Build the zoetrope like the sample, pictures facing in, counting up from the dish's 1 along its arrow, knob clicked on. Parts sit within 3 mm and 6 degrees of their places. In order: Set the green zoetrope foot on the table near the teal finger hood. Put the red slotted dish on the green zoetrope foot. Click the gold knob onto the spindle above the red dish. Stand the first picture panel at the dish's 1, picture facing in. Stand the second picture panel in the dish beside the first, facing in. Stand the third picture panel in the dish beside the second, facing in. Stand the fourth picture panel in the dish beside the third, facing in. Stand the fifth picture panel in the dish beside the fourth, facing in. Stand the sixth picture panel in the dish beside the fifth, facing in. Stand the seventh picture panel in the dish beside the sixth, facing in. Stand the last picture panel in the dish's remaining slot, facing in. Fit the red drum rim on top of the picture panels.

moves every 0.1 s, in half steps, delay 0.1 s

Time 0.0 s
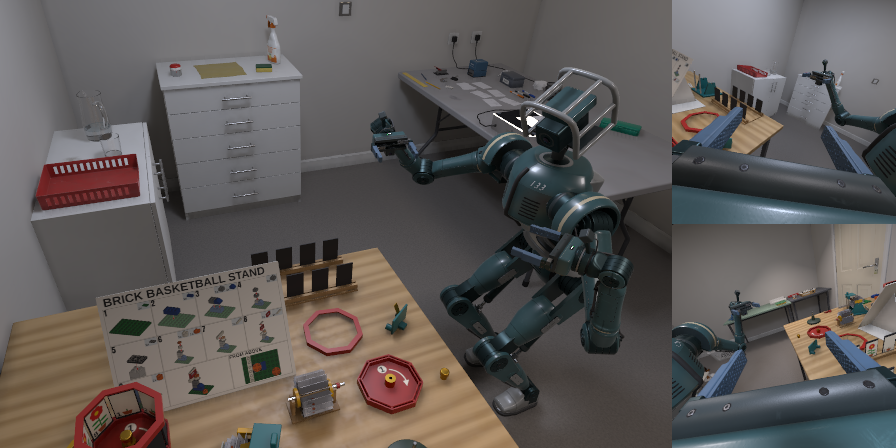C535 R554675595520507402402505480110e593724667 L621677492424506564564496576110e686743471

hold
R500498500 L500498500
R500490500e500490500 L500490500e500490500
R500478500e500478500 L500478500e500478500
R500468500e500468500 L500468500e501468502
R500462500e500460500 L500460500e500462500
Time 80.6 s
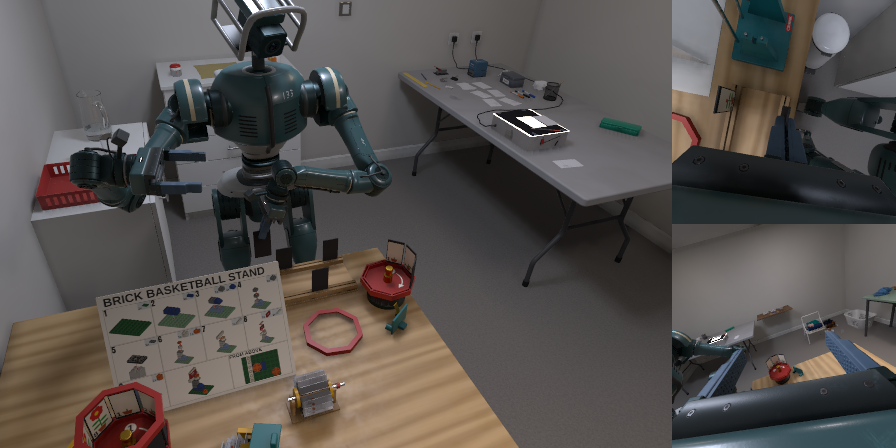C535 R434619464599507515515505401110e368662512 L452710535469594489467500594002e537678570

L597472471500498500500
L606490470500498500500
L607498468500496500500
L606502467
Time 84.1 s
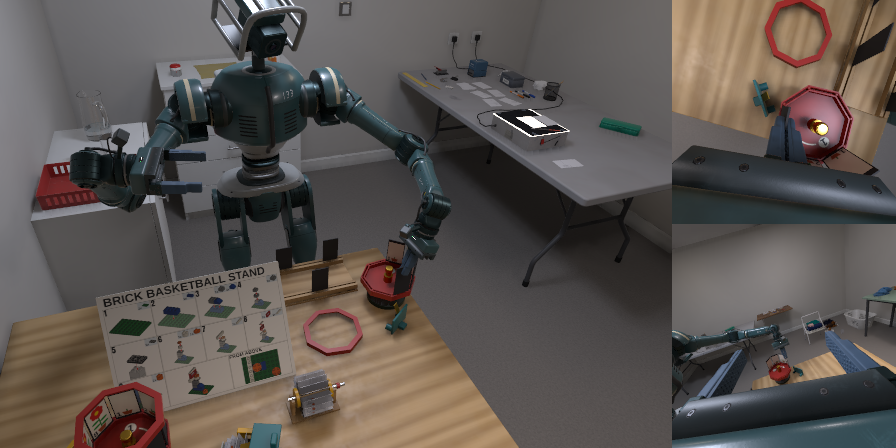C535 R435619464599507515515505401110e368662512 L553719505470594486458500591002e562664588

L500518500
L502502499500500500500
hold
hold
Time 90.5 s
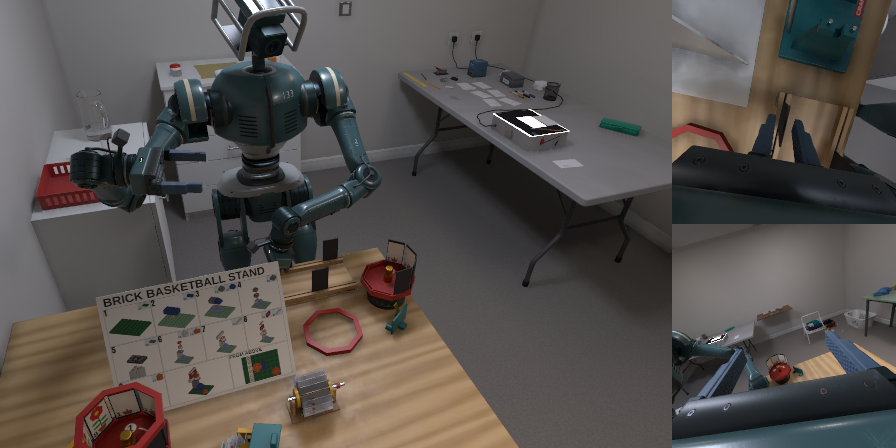C535 R435619464599507515515505401110e368662512 L458737506478597492467500594024e524678563

L500500500
L501500502500500500476
hold
L500500500
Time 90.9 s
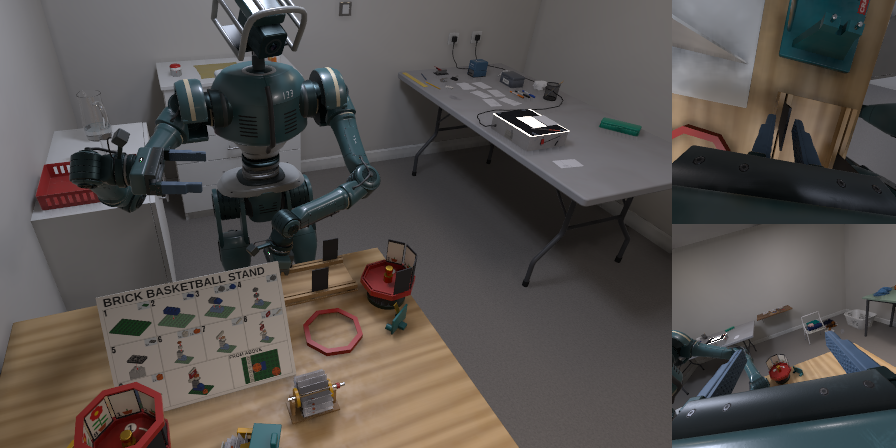C535 R435619464599507515515505401110e368662512 L458737507477597492467500594015e524678563

hold
hold
hold
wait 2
L500470500
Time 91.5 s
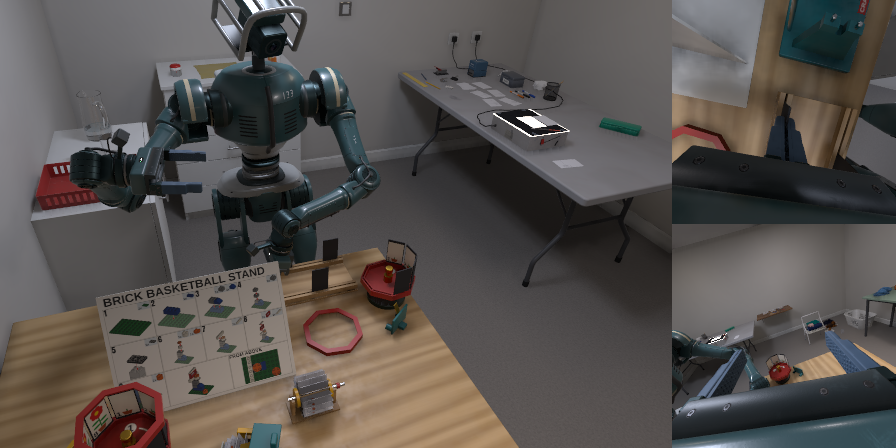C535 R435619464599507515515505401110e368662512 L458737506477597492467500594002e524678563

L503438500
L510412500500502500500
L520404501500506500500
L548412498500512500500
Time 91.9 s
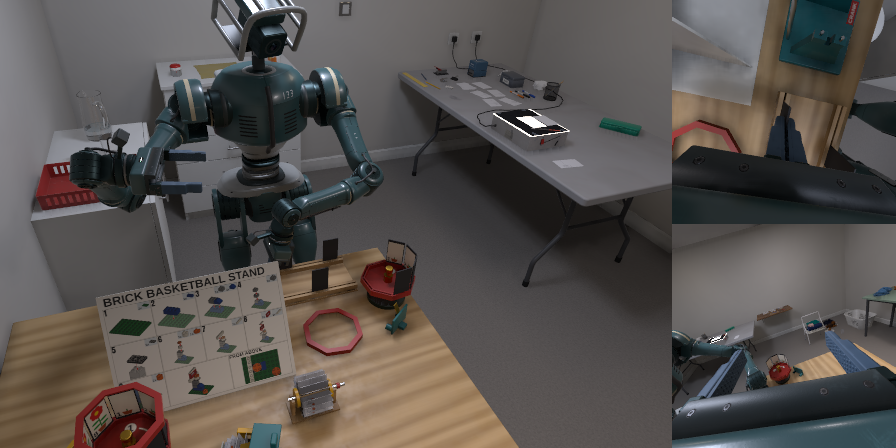C535 R435619464599507515515505401110e368662512 L459723506477597492468501595002e529672561

L572432498500518500500
L594458498500522500500e558478523
L604482498500524500500
L608498497500526500500
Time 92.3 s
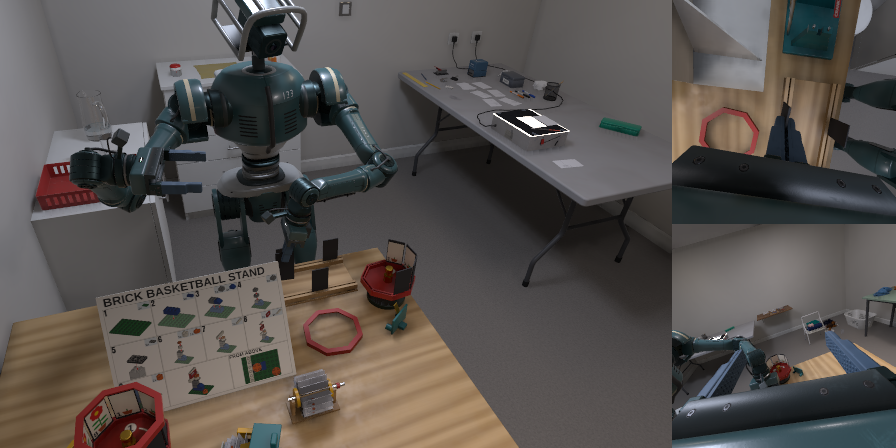C535 R435619464599507516515505401110e368662512 L475710506476597495481500598002e541666565

L608500497500526500500
L608502497500526500500
L610500496500526500500
L608500497500526500500
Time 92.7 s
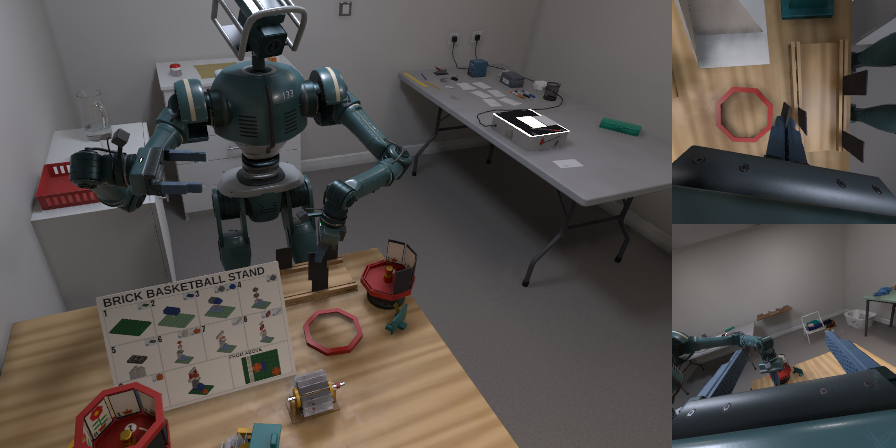C535 R435619464599507515515505401110e368662512 L495710505475597499498500600002e548664570

L608500497500528500500
L608502497500528500500
L611502498500526500500
L608504497497526500500
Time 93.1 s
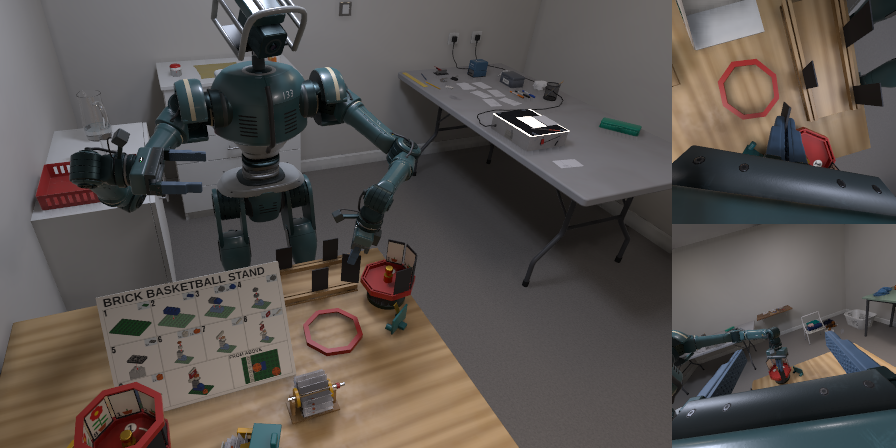C535 R435619464599507515515505401110e368662512 L519710505475597505517500598002e555660574

L597510498499524498500
L564524501500516500500
L531536503500508500500
L510528503
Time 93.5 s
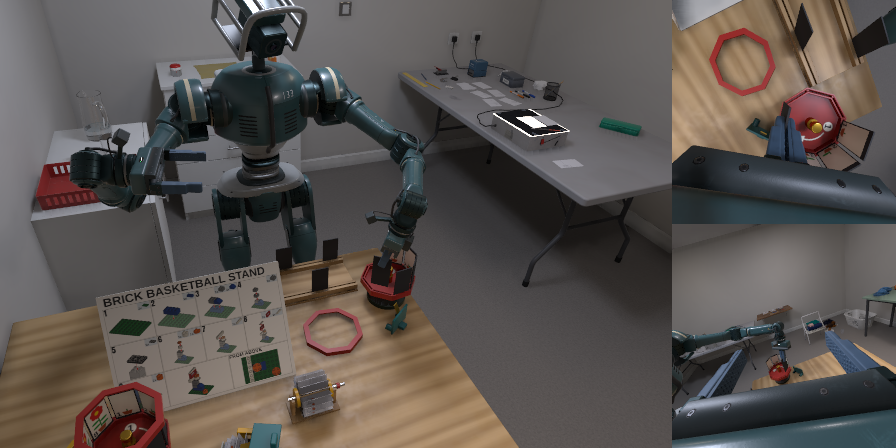C535 R435619464599507515515505401110e368662512 L539714505475596509533500594002e556658575

L501510502
hold
hold
hold
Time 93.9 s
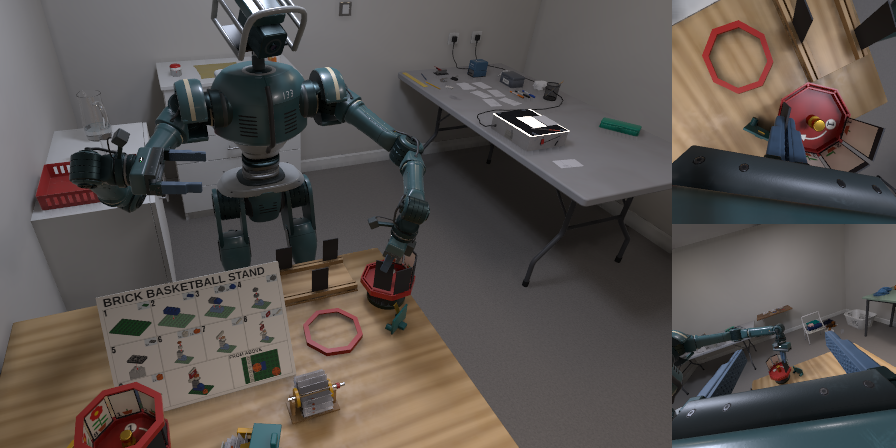C535 R435619464599507515515505401110e368662512 L540716505476597509534500594002e556659576

L502504499
L503508498
L502510499
L500510500
L500512500
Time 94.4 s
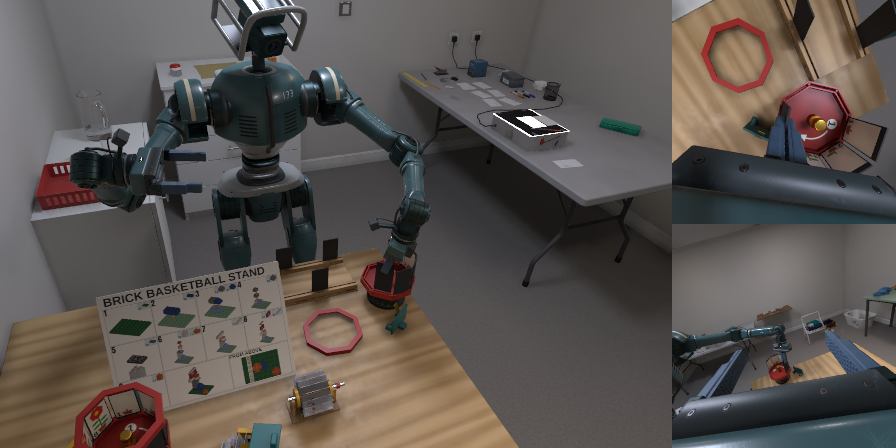C535 R435619464599507515515505401110e368662512 L540717505476597509534500594002e556659575

L499512498
L499512498
L500510500
L500512500
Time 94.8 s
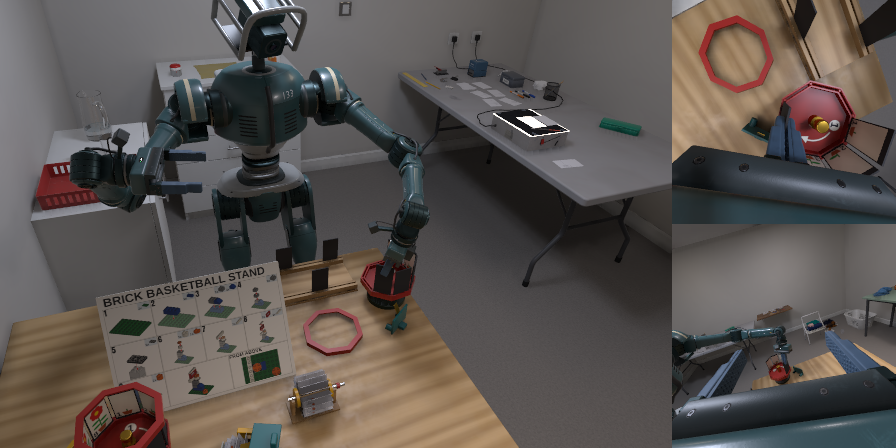C535 R435619464599507515515505401110e368662512 L540720505476597509534500594002e555660575

L500510500
hold
hold
L500500500
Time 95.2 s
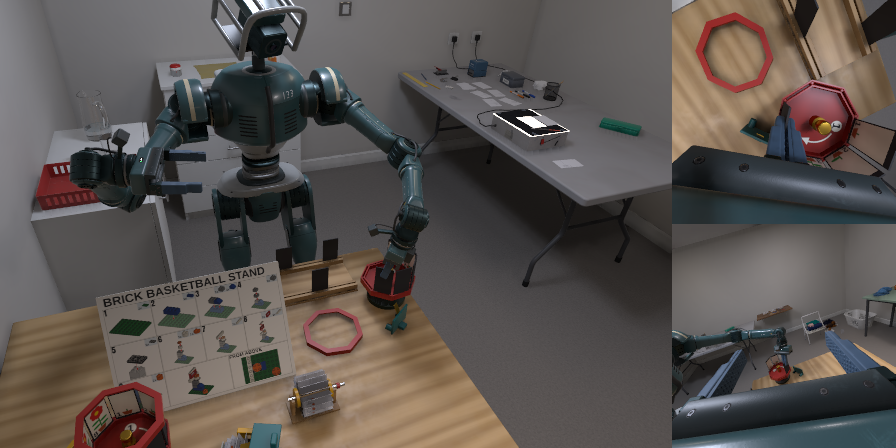C535 R435619464599507515515505401110e368662512 L540722505476597509534500594002e555661575

hold
hold
hold
L500500500500500500522
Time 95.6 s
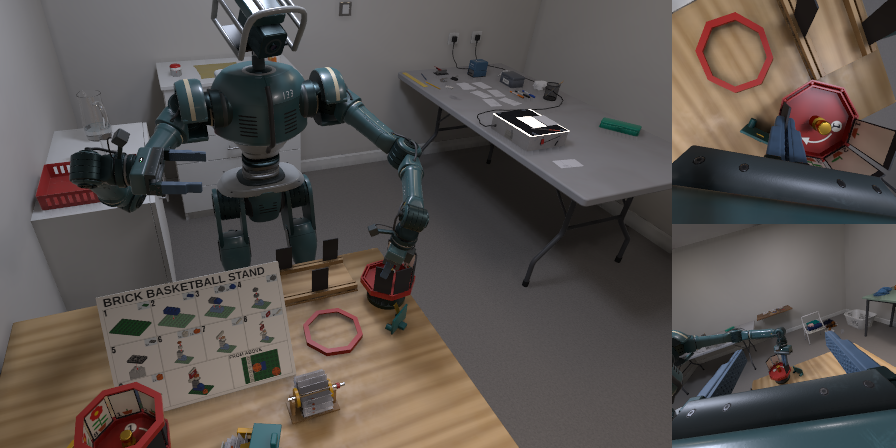C535 R435619464599507515515505401110e368662512 L540722505476597509534500594002e555661575

hold
hold
hold
hold
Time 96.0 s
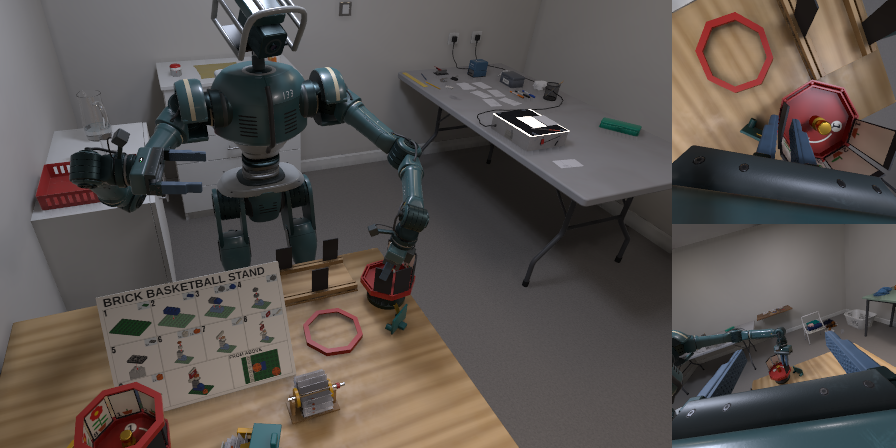C535 R435619464599507515515505401110e368662512 L540722505476597509534500594024e555661575

hold
L500490500
L500466500
L496440505499498498500
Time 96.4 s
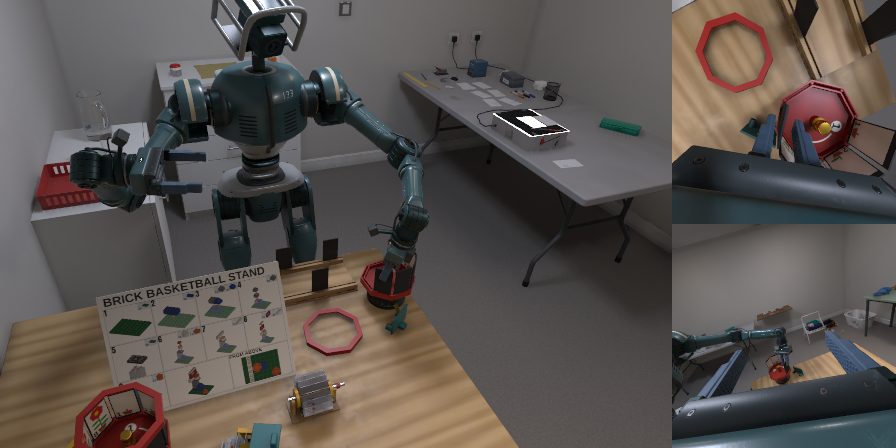C535 R435619464599507515515505401110e368662512 L540720505476597509534500594024e556660575

L488422518499494498500
L475430537500486500500
L458462559500478500500
L445496578502472499500
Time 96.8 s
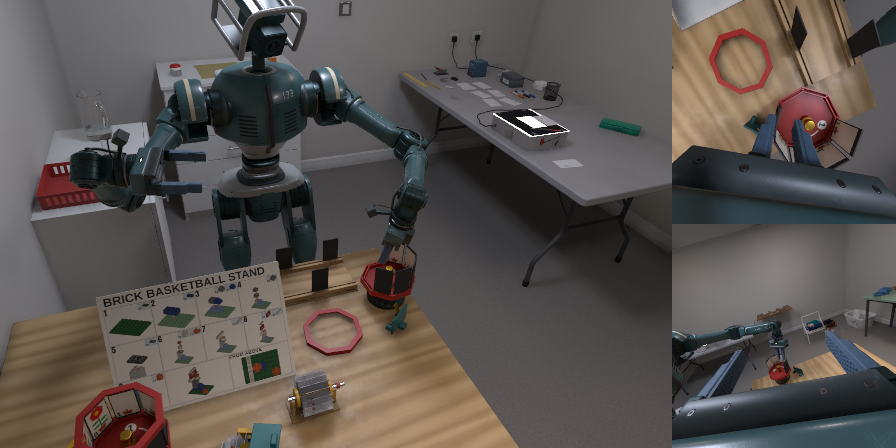C535 R435619464599507516515505401110e368662512 L537707508476597506529501596024e560656580

L439510584501470502500
L438514583501468502500
L440518581501468502500
L440518581502468499500
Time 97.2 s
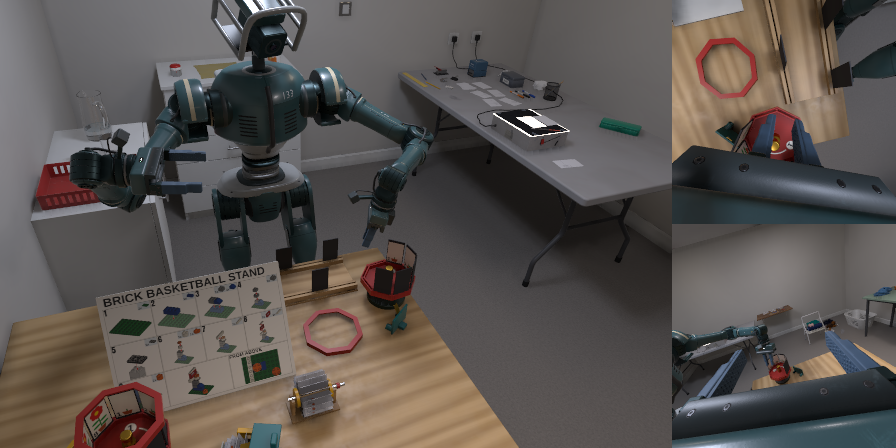C535 R435619464599507516515505401110e368662512 L523708528475597500504501600024e568659598

L440516581502470499500
L437518581501470502500
L438520583501468502500
L445528575501470502500
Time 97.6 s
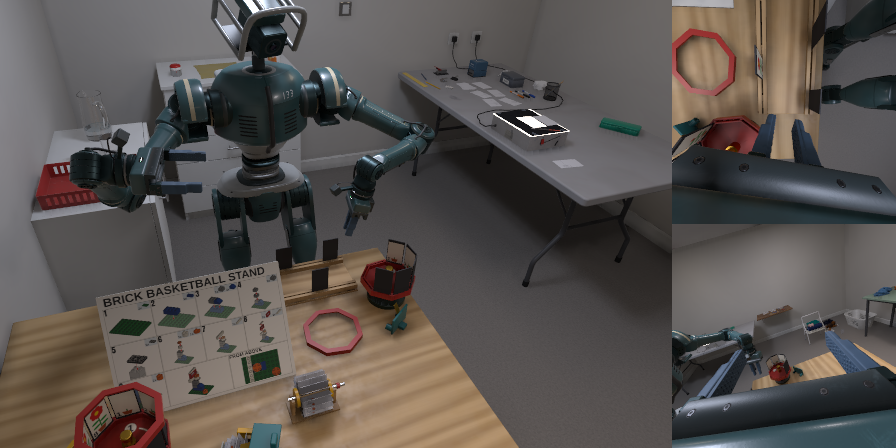C535 R435619464599507516515505401110e368662512 L512711543476597496485501599024e570661606

L459542556501478502500
L472554537500486500500
L485554518500492500500
L495544506
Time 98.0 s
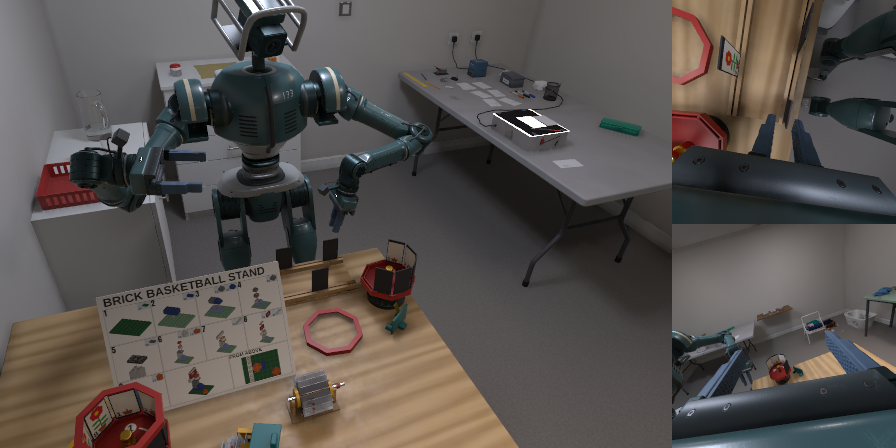C535 R435619464599507516515505401110e368662512 L503721556477597491468501595024e569666613

L498524501
hold
hold
L497520502
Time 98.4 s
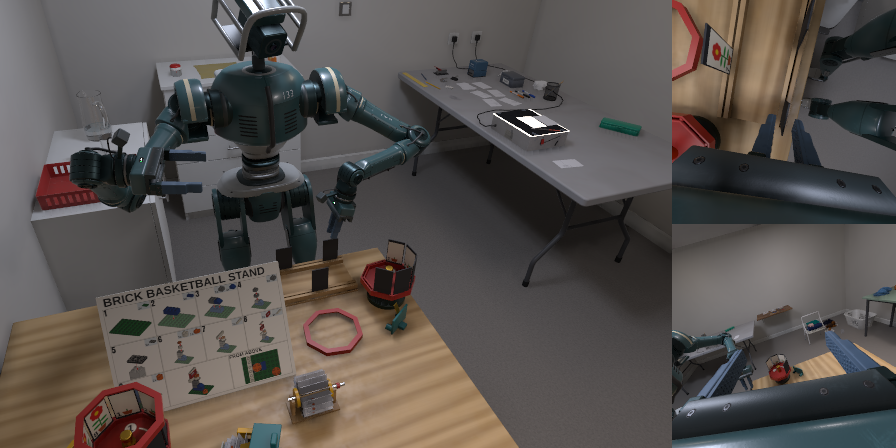C535 R435619464599507515515505401110e368662512 L502726556477597491467501594024e569667614

L494542502502500499500
L494550502
L498544501
L500526500
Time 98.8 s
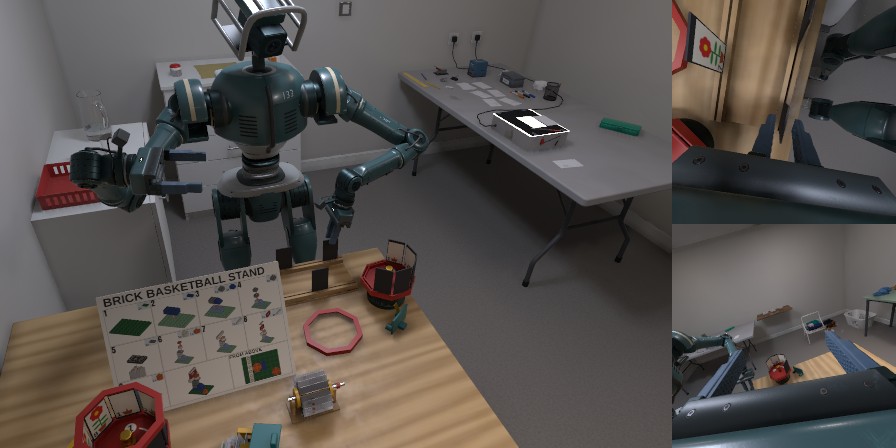C535 R435619464599507515515505401110e368662512 L501733557478597492467500594024e567670613

L500510500
hold
L500500500501500502476
hold
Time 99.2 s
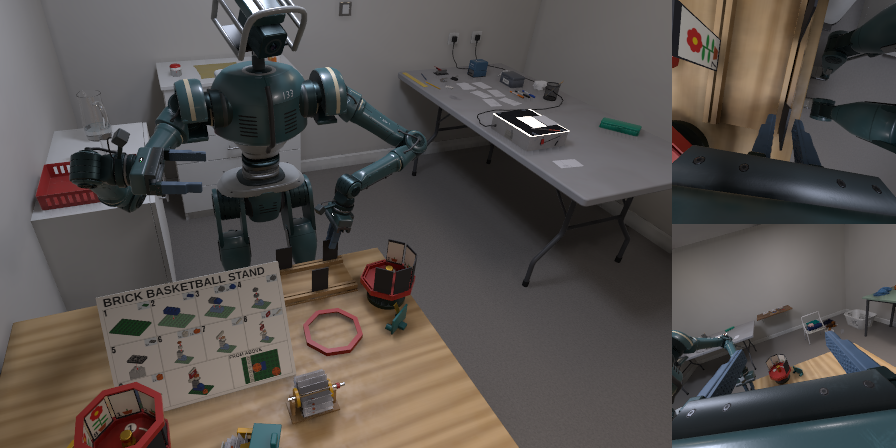C535 R435619464599507515515505401110e368662512 L501736557478597492467500595022e567671614

hold
hold
hold
hold
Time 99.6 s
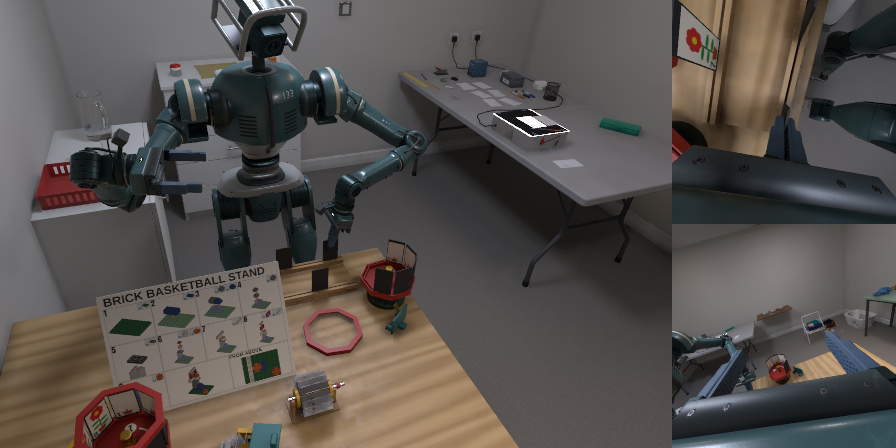C535 R435619464599507515515505401110e368662512 L501736557477597493467499594002e567671614

L500472500
L503442498499502498500
L511422485499516498500
L520420469500532500500
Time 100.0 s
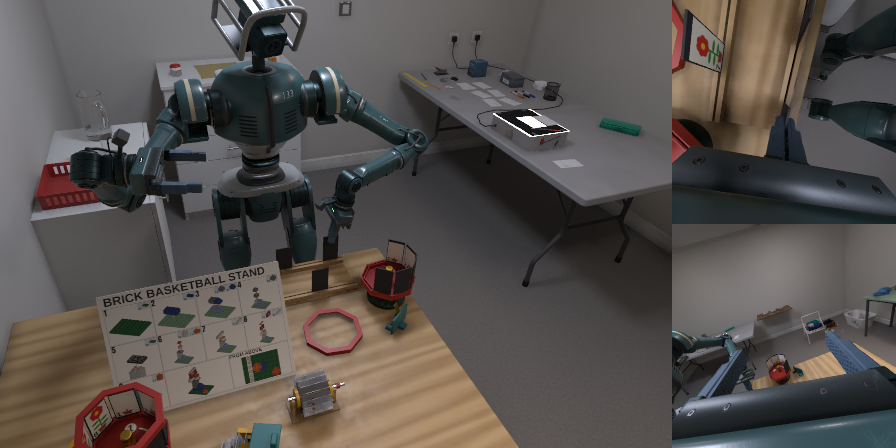C535 R435619464599507515515505401110e368662512 L502728556478597493469500595002e568668612

L530436452500548500500
L536458443500558500500
L538470439500562500500
L538474436498562501500
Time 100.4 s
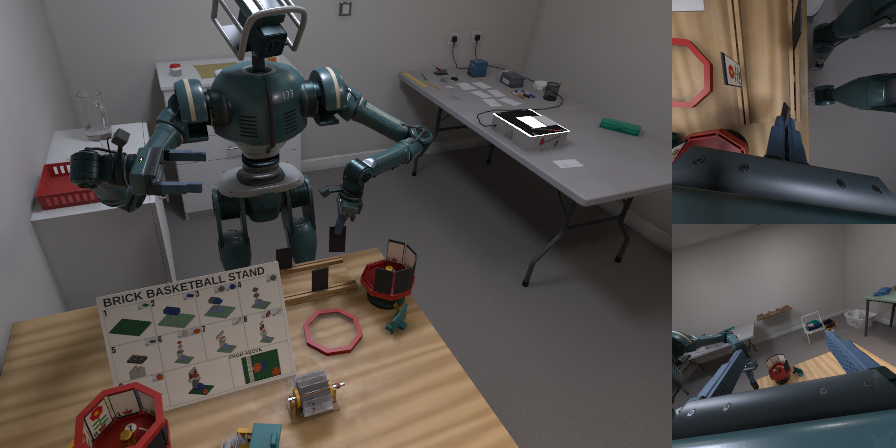C535 R435619464599507515515505401110e368662512 L507717547476597500499500600002e569663605

L538476436498562501500
L539476438500562500500
L539476438499562498500
L541476437497562500500
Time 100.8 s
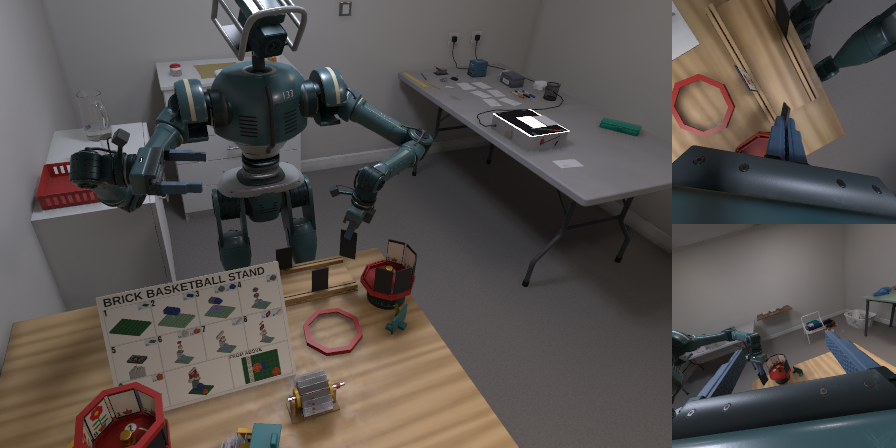C535 R435619464599507515515505401110e368662512 L517710532478597512548500588002e565660590

L543480436498562501500
L541486437500562500500
L538506446499556498500
L535530456497546500500
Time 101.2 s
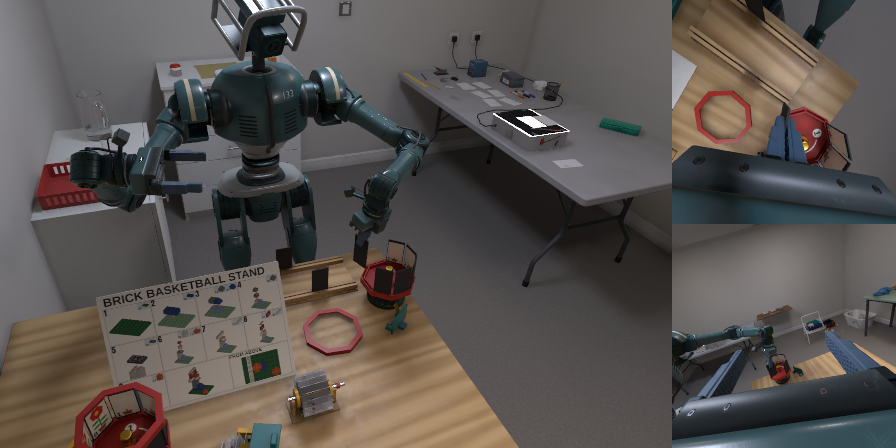C535 R435619464599507515515505401110e368662512 L525706519485597521581500558002e559656577

L526546474497528500500
L515548490500512500500
L506532501
L501512502
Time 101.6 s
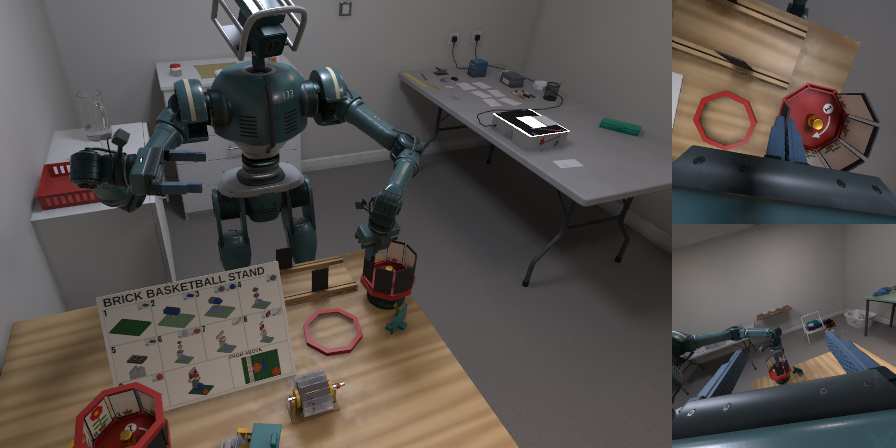C535 R435619464599507515515505401110e368662512 L530714514489597523590500543002e556657575

hold
hold
hold
L499504498
L499508498
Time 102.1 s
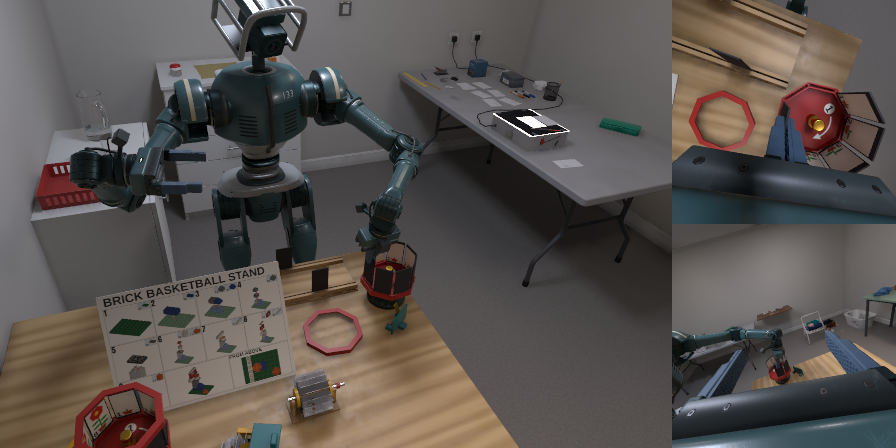C535 R435619464599507515515505401110e368662512 L530716514489597523590500543002e556658575

L500510500
L500510500497500500500
L500512500
L500512500500500500500
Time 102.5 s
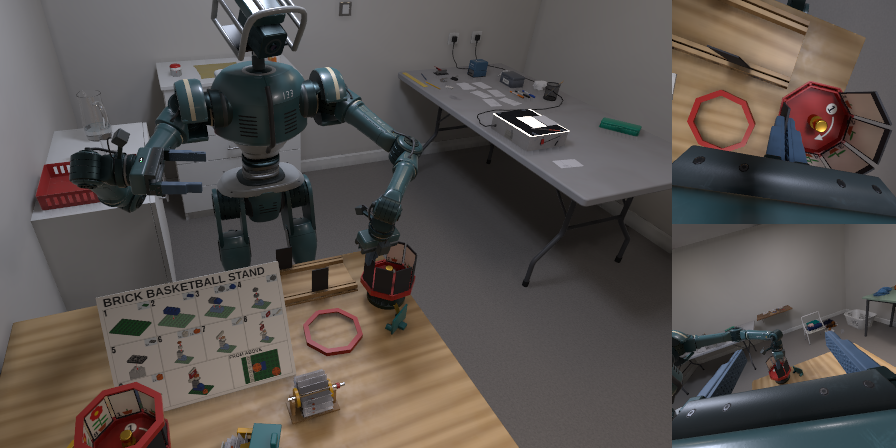C535 R435619464599507515515505401110e368662512 L530718514489597522590501543002e556659575

L500512500
L500510500
L500510500
L500510500
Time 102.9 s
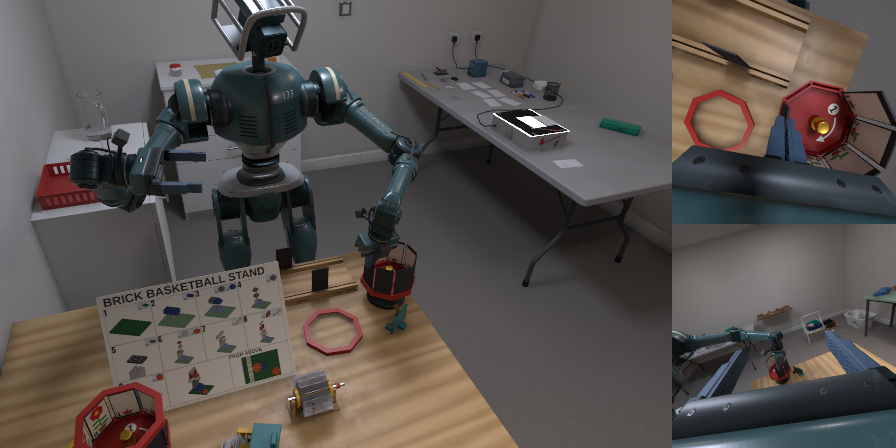C535 R435619464599507515515505401110e368662512 L530720514489597522590501543002e555660575

L498508501
hold
hold
L500500500
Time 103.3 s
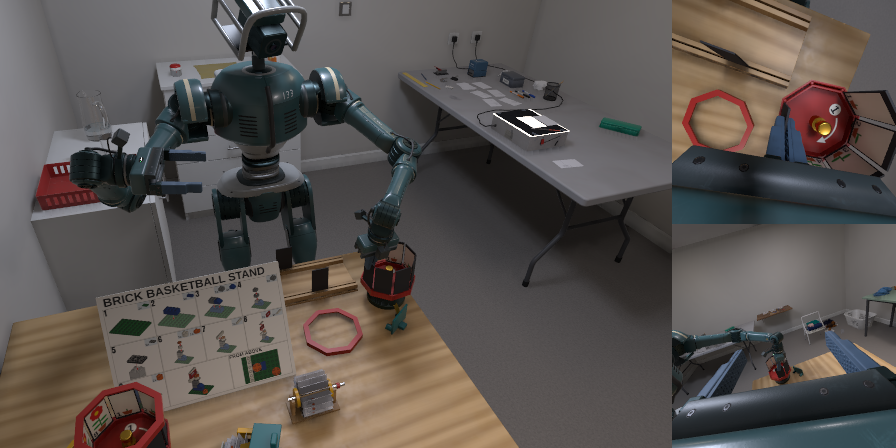C535 R435619464599507515515505401110e368662512 L530722514489597522590500543002e555660575

hold
hold
L500500500500500500522
hold
